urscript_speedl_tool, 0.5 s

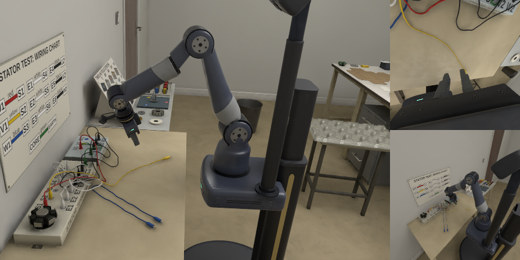R -191 634 1242, 21 91 36, -45 -24 86, 26. Base. Camera 794, 3 42 91, 100 -7 0

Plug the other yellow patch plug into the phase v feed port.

speedl(in_tool([-0.101, 0.051, 0.187, 0.16, -0.64, -0.48]), a=5)
rq_move(194)
set_base([0.000, 0.000, 0.000])
